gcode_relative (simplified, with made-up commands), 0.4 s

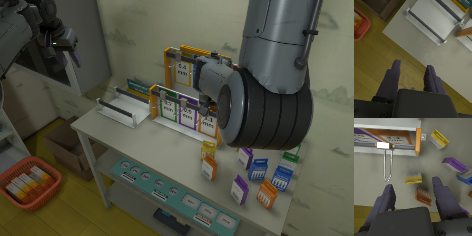R 285 -216 234, 28 -8 -96, -25 -97 1, 62. L 366 270 370, 34 0 -94, 0 -100 0, 40. Base. Camera -350 -131 753, 76 5 -65, 6 -100 -1

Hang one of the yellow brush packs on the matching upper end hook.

M100 (base) 1.8 -7.7 2.5
